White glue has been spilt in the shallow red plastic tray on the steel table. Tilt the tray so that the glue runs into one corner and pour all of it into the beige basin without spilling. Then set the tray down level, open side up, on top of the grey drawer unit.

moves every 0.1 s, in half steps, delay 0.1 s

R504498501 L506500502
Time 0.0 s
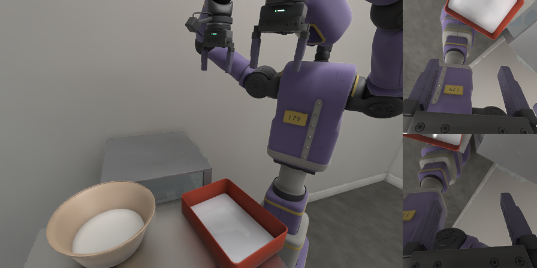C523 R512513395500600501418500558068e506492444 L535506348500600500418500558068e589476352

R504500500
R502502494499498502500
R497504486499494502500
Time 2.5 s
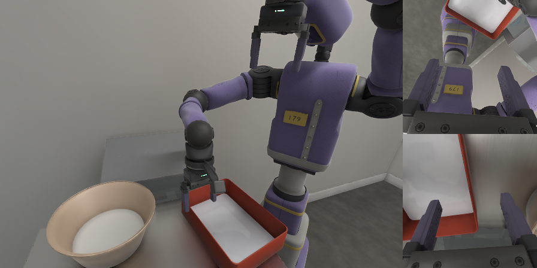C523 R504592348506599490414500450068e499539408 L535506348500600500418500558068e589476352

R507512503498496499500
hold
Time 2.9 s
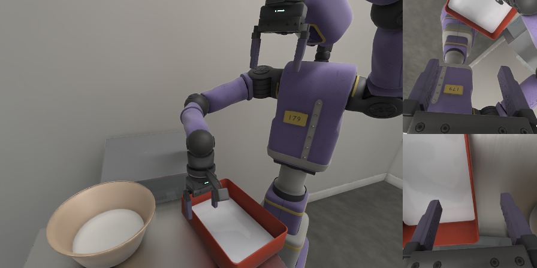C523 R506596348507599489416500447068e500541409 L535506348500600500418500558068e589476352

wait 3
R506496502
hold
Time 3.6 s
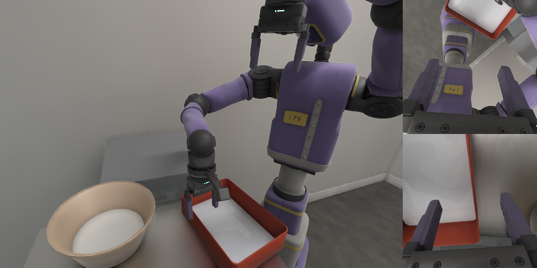C523 R506596348507599489416500446068e500541409 L535506348500600500418500558068e589476352

hold
R504500501
R504514501
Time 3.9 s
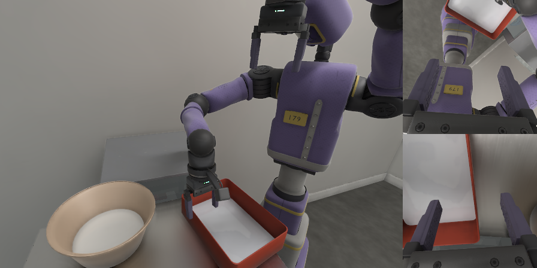C523 R506596348507599489415500447068e500541409 L535506348500600500418500558068e589476352

R502530501502500501466
R500546500
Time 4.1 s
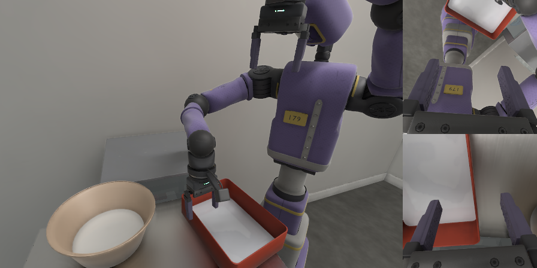C523 R506597348507599490415500447068e500542409 L535506348500600500418500558068e589476352

R499556502
R501556503
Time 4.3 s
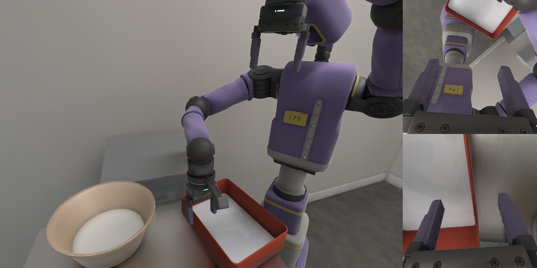C523 R506602348507599491416501447056e501544408 L535506348500600500418500558068e589476352

R502548501499502502476
R504534501
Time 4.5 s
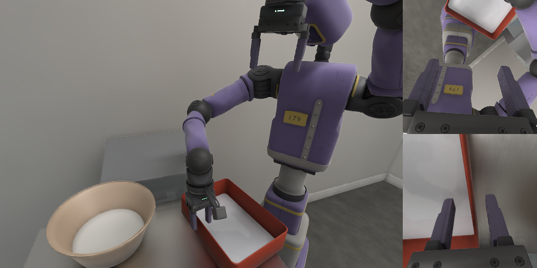C523 R505609348507599490416501447034e503547407 L535506348500600500418500558068e589476352

R504520501
hold
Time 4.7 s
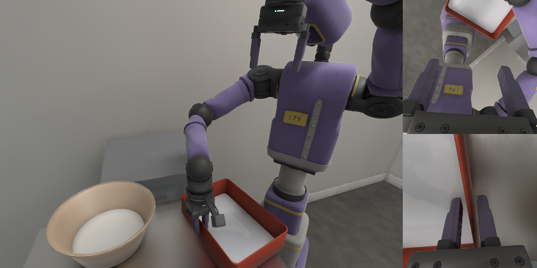C523 R505613348506599490415500447017e504549406 L535506348500600500418500558068e589476352

hold
R502498501500500500483
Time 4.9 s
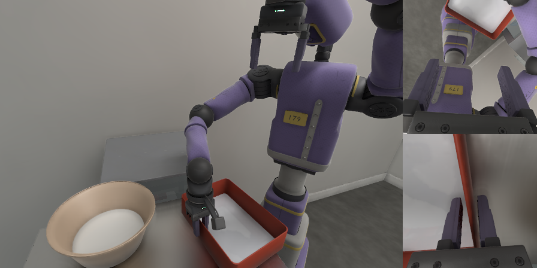C523 R505615348506599490415500447017e504549406 L535506348500600500418500558068e589476352

hold
hold
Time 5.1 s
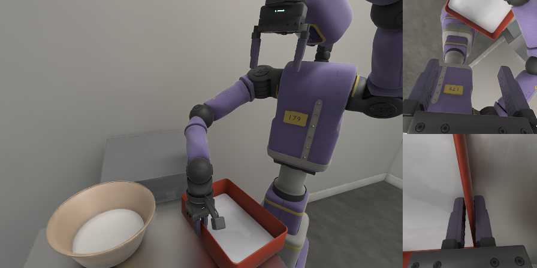C523 R505615348506599490415500447004e504549406 L535506348500600500418500558068e589476352

hold
hold
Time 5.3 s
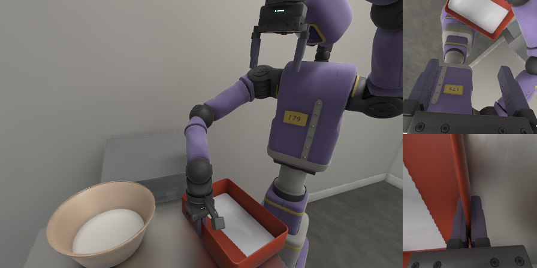C523 R505615348506599490415500447003e504549406 L535506348500600500418500558068e589476352

hold
R504488501
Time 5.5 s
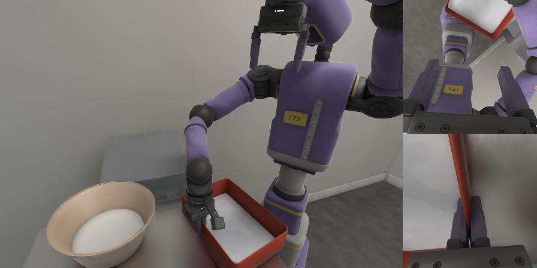C523 R505615348506599490415500447003e504549406 L535506348500600500418500558068e589476352

R504478501
R504460501
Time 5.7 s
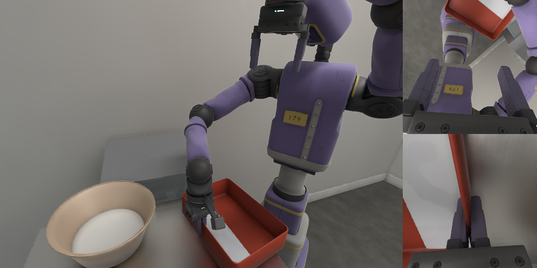C523 R505614348506599490415500447003e504549406 L535506348500600500418500558068e589476352

R504442501
R504424501
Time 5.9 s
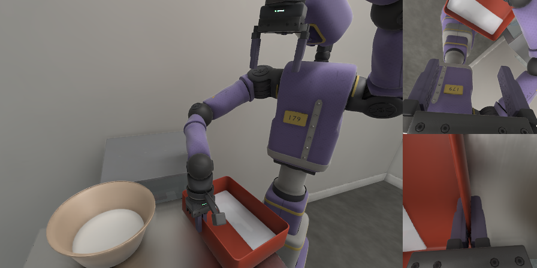C523 R505610348505599490415499447003e503548407 L535506348500600500418500558068e589476352

R501414503501504498500
R497422503499516497500
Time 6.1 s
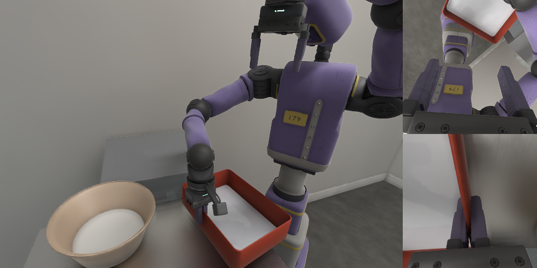C523 R505602348505599490415499447003e501544408 L535506348500600500418500558068e589476352

R490438503500528500500
R489454502500534500500
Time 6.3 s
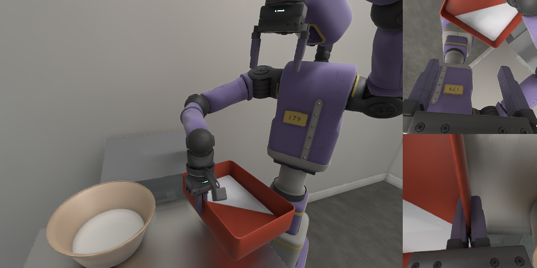C523 R505593348506599489412500452003e500541409 L535506348500600500418500558068e589476352

R489468502501534498500
R489476502501534498500
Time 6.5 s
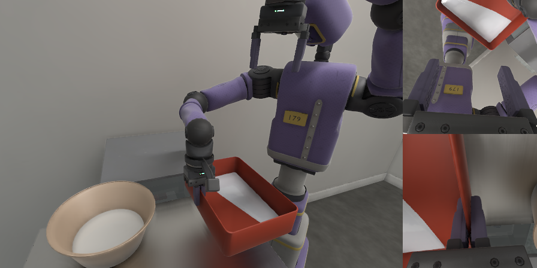C523 R503588348503599489407499464003e499539410 L535506348500600500418500558068e589476352

R488480504501534498500
R488482504501534498500
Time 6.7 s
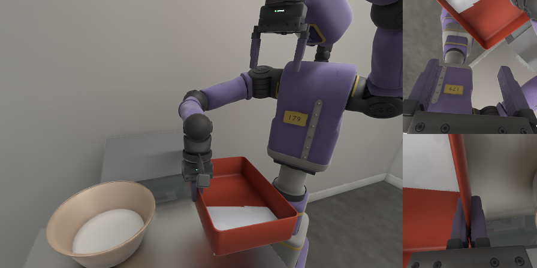C523 R501586348502599488403499477003e499539410 L535506348500600500418500558068e589476352

R488484504501534496500
R488486504501534496500
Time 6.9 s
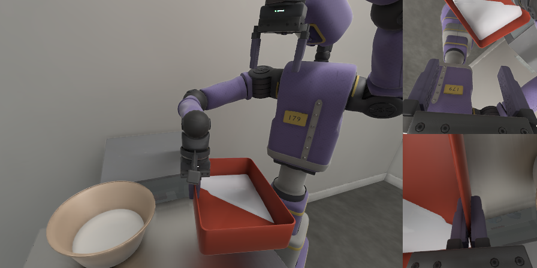C523 R499584348500599488400499491003e498538410 L535506348500600500418500558068e589476352

R488488504501534496500
R489488502501534496500
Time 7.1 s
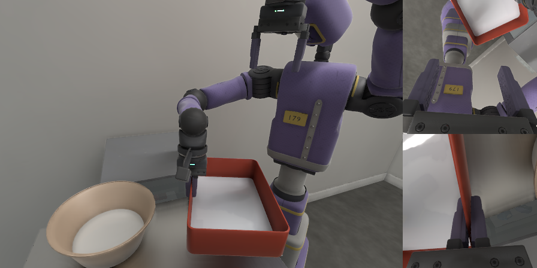C523 R497583349500599489400500505003e498538411 L535506348500600500418500558068e589476352

R490490503500534496500
R490492505500532496500
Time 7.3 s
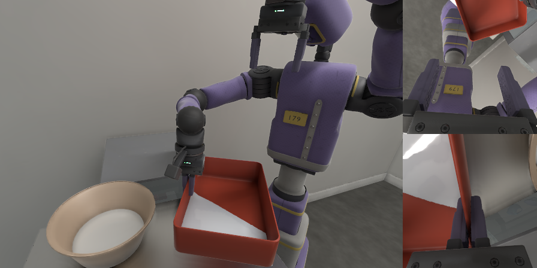C523 R496582349499599490402501519003e498537410 L535506348500600500418500558068e589476352

R490494505501532496500
R490494503501534496500
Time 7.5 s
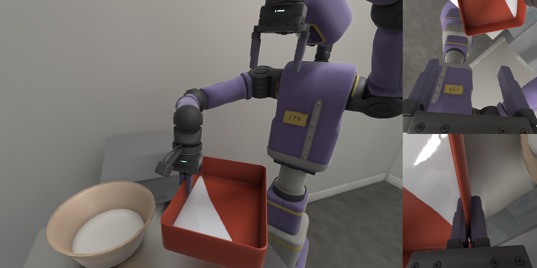C523 R494582349499599490405503531003e498537410 L535506348500600500418500558068e589476352

R490494503500534496500
R489494502498534495500e500494496
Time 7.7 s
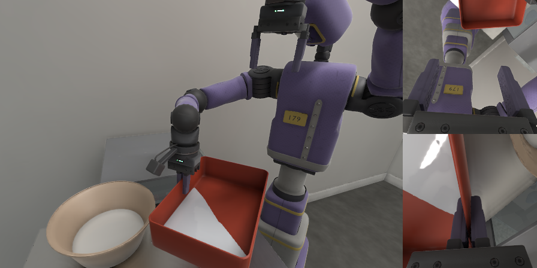C523 R492582349499600491410503544003e498537410 L535506348500600500418500558068e589476352

R490496505498534493500e500494496
R490494505498534493500e500498494
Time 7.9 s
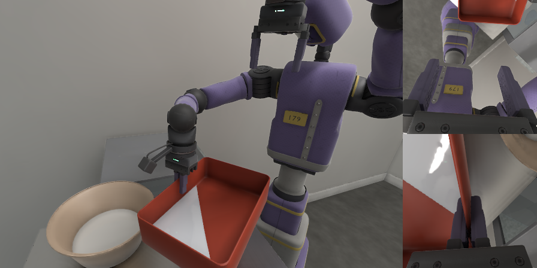C523 R491581349499600491417504556003e498537410 L535506348500600500418500558068e589476352

R490494503498534495500e500500494
R490496503498532495500
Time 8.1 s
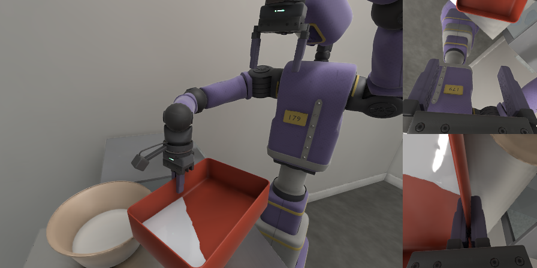C523 R489581350501600491426506567003e498537410 L535506348500600500418500558068e589476352

R490496503498532493500
R490494503497534492500
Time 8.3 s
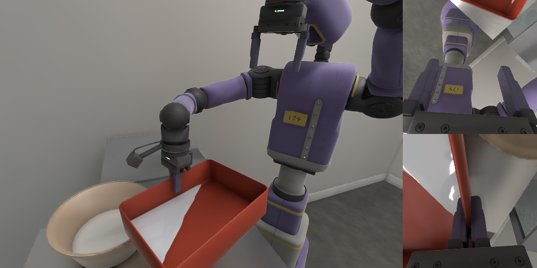C523 R488581350501600491436508576003e498537410 L535506348500600500418500558068e589476352

R490494503497534492500
R490494503495532492500
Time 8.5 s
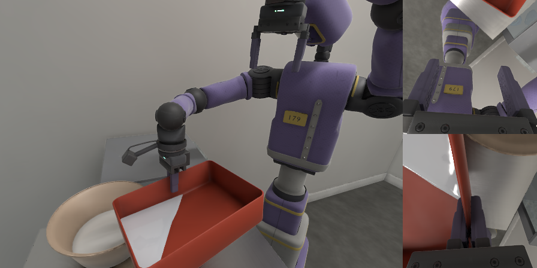C523 R486581350503599490447510584003e498537410 L535506348500600500418500558068e589476352

R491494501495532492500
R491492501493532491500
